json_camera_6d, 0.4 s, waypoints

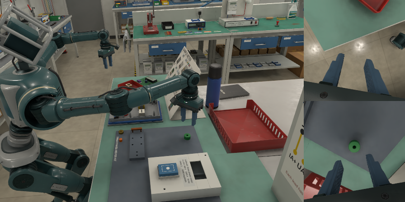R 163 87 1028, 5 86 51, -75 -30 59, 43. L -294 -239 1562, 5 87 50, -52 45 -73, 38. Base. Camera 710, -5 -86 -51
{"right": {"position": [0.163, 0.087, 1.028], "rotation": [-0.659, 0.407, -0.632, -0.751, -0.302, 0.587], "gripper": 0.043}, "left": {"position": [-0.294, -0.239, 1.562], "rotation": [0.854, 0.223, -0.470, -0.517, 0.449, -0.729], "gripper": 0.038}, "base": [0.000, 0.000, 0.000]}

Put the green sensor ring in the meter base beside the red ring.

{"right": {"position": [0.165, 0.157, 1.066], "rotation": [-0.659, 0.408, -0.632, -0.751, -0.303, 0.587], "gripper": 0.043}, "left": {"position": [-0.293, -0.239, 1.562], "rotation": [0.854, 0.223, -0.469, -0.518, 0.449, -0.729], "gripper": 0.038}, "base": [0.000, 0.000, 0.000]}
